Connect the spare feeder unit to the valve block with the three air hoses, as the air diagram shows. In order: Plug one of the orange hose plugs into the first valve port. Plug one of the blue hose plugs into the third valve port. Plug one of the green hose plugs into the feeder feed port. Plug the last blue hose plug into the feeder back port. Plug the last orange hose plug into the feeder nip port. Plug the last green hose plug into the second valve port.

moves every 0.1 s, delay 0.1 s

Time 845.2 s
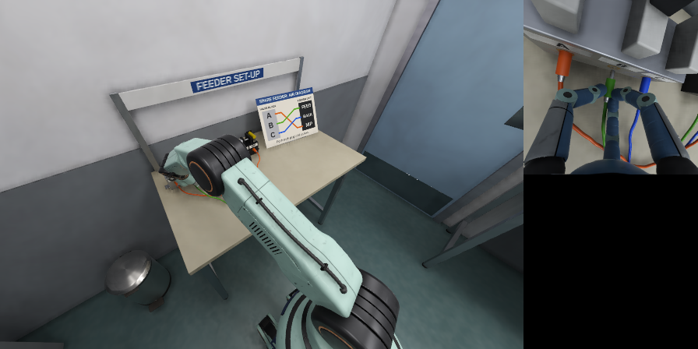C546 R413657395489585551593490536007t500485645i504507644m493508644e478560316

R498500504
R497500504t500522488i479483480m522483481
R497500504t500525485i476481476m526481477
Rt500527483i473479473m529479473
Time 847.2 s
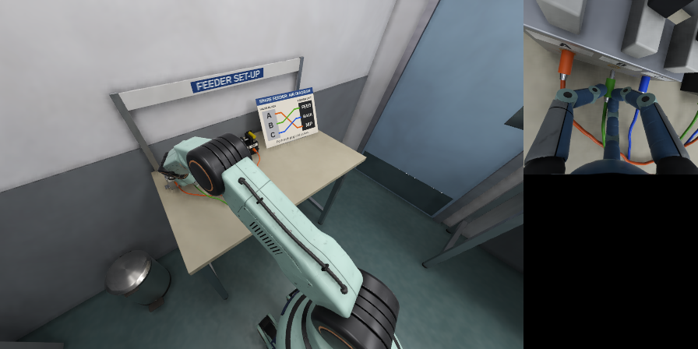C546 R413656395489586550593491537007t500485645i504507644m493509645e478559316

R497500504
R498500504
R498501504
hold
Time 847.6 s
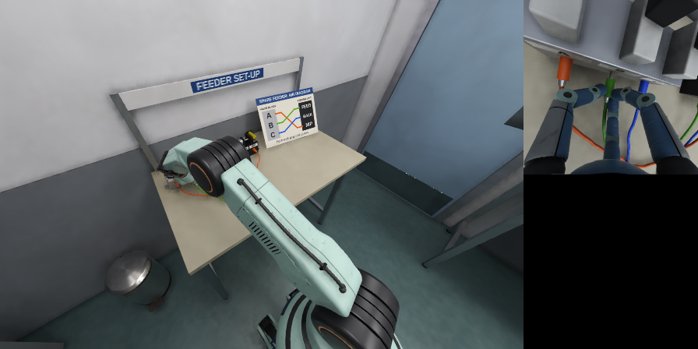C546 R412656396489586550593491537007t500485645i504507644m493509645e478561317

Rt500523486i477482478m524482479
Rt500526484i474480474m527480475
Rt500528482i472479470m530478471
R499500502
R497500504
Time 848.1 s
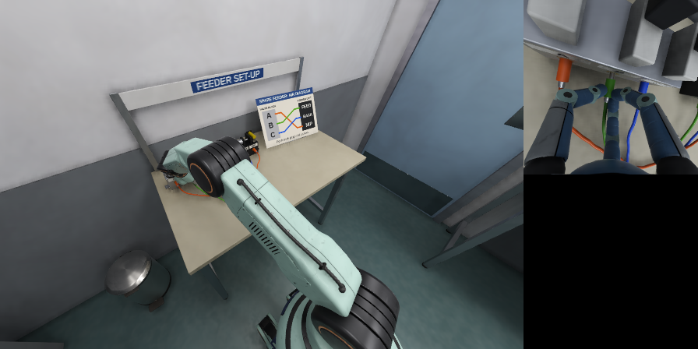C546 R412656397489586550593491537007t500485645i504507644m493509644e478561317

R496500506
R495500508
R494500508
R494500510
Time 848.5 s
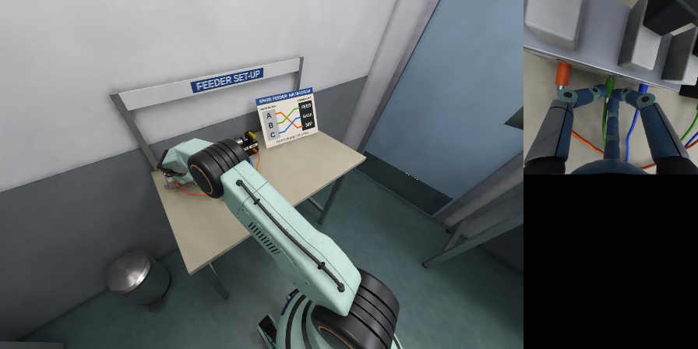C546 R411656398489586550593490537007t500486645i503507644m493509644e477563318

R493500511
R494501509
R496501507
hold
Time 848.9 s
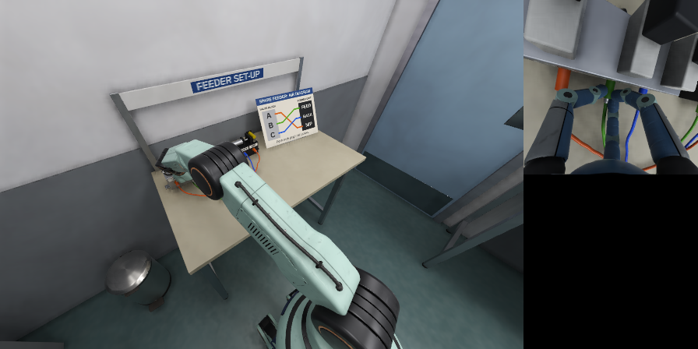C546 R410656400490586549593490537007t500486644i502508644m492509645e476565319

R496502507
R498501504
R500501502
R501500500
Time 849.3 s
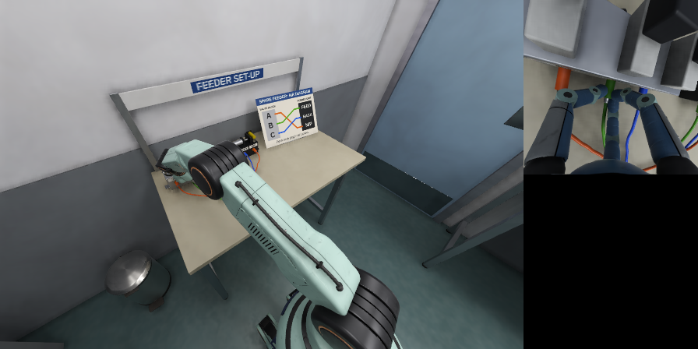C546 R410656399489586550592490537007t500486645i503508644m492509645e476565318

R502500499
R502500499
Rt500523487i477481478m524481479
Rt500522487i477482478m524482479
Rt500525484i474480474m527480475
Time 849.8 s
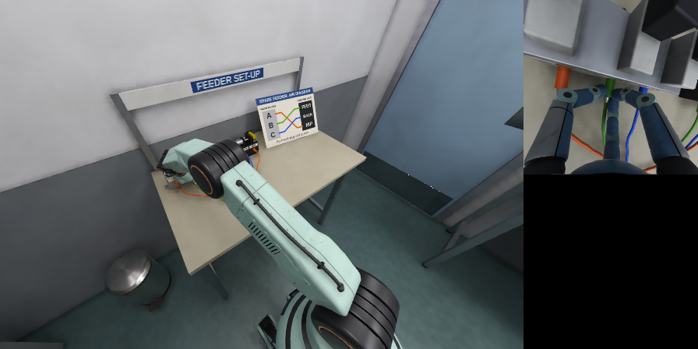C546 R411656398489586550593491537006t500485645i504507645m493508644e477563317

Rt500526484i473480473m528480474
R501500500t500515491i485487484m517487485
Rt500492499i510502498m492501498
Rt500476501i529513502m474511502
R501499498t500473501i531514503m471513503
R502498496t500478502m473513504
R503495495t500492501i518508502m488506501
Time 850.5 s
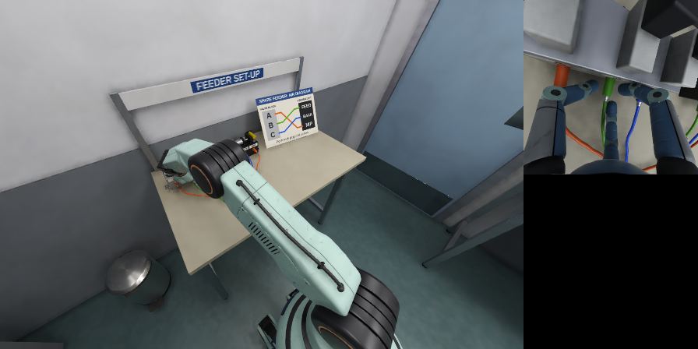C546 R411656398489586550593491536042t500466646i520514645m476515646e477563317

R505491493i515505501
R507486489i511503500
R509481486t500501500i503501500
R511477485500500499500i498499500
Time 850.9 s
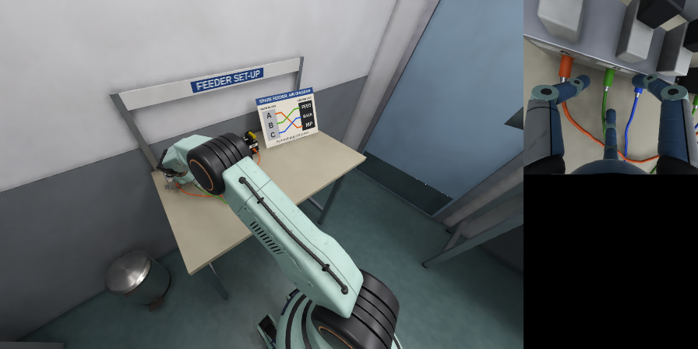C546 R414653395489586550593491536069t500458647i539522647m464521647e479557315

R514472481i496498500
R517467476499501499500
R519465472i498499500
R519466471
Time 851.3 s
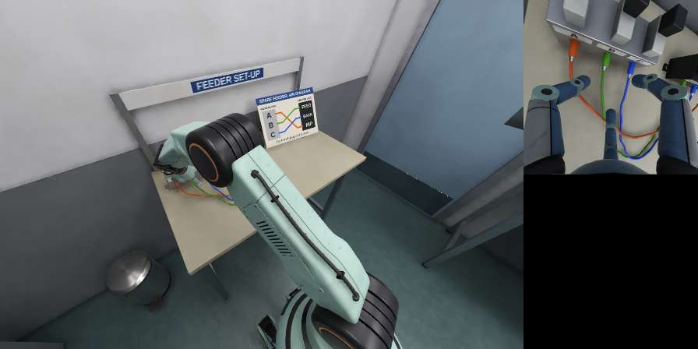C546 R420640386489586550593490536068t500458647i537521647m464521647e485543308

R520467471
R520468472500500500500
R517474476
R513481482
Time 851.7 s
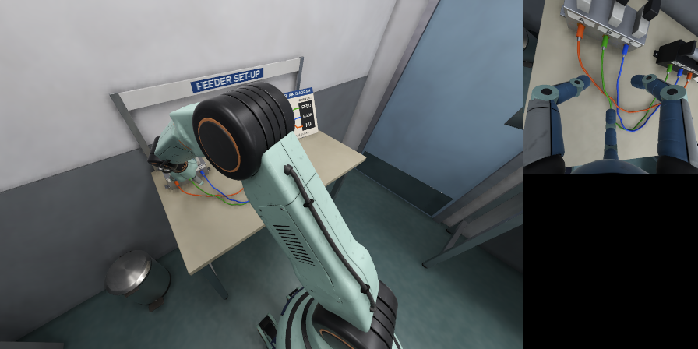C546 R428626373489586551593490536067t500458647i536521647m464521647e495528298

R507490490
hold
hold
hold
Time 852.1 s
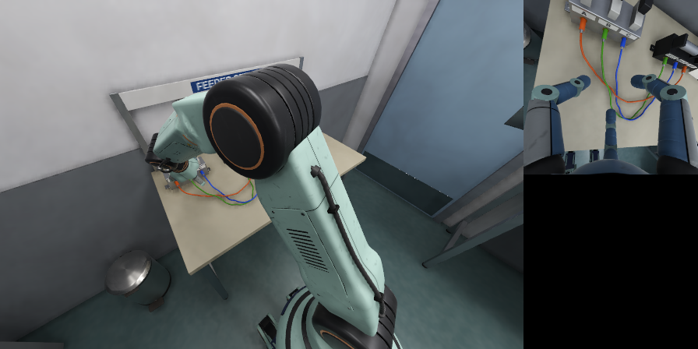C546 R432621368489586550593490536067t500458647i536521647m464521647e500524294

hold
hold
hold
hold
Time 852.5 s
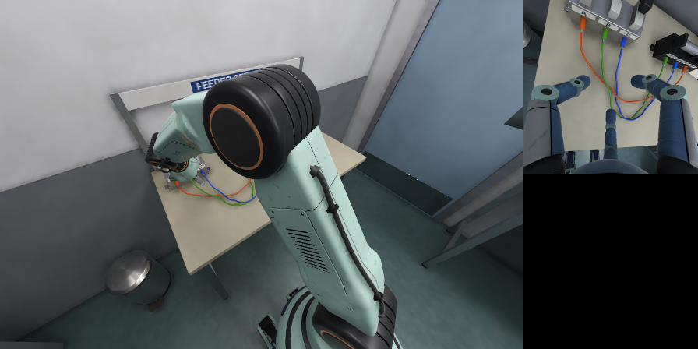C546 R432621368490586550593490536067t500458647i536521647m464521647e500524294

hold
hold
hold
hold
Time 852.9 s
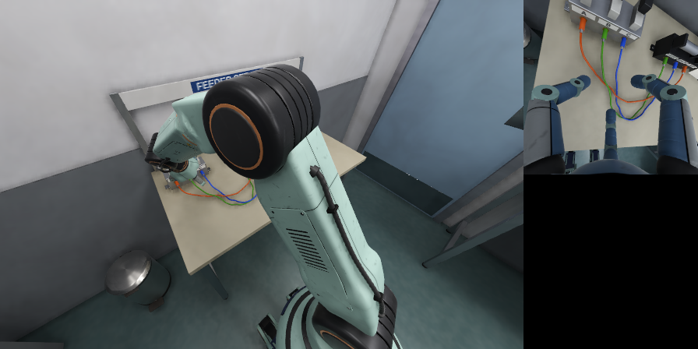C546 R432621368490586550593490536067t500458647i536521647m464521647e500524294

done
